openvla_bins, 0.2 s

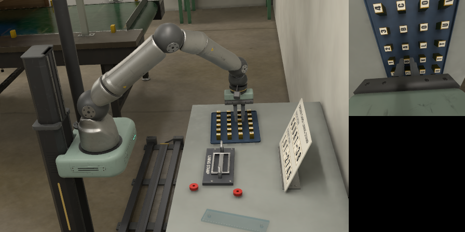R 262 9 1987, 9 88 46, -99 4 12, 15. Base. Camera 977, -9 -88 -46

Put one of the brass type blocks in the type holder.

127 118 122 128 128 128 0 128 128 128
